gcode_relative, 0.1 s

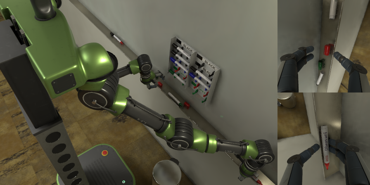R 575 -643 8, 39 0 -92, 92 0 39, 23, tips 0 -20 146, 12 20 148, -12 20 147. L 571 58 43, 70 0 -72, -72 0 -70, 52, tips 0 35 146, 12 -34 147, -12 -34 147. Base. Camera -117 -770 1153, 36 56 -75, 83 -56 -2

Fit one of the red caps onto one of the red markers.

T1 G91 G1 X-0.3 Y0.0 Z-0.1 A0.0 B0.0 C0.0 S6.2
T1 M100 (middle) 0.0 -1.5 0.0
T2 G91 G1 X0.0 Y0.0 Z0.0 A0.0 B0.0 C0.0 S52.0
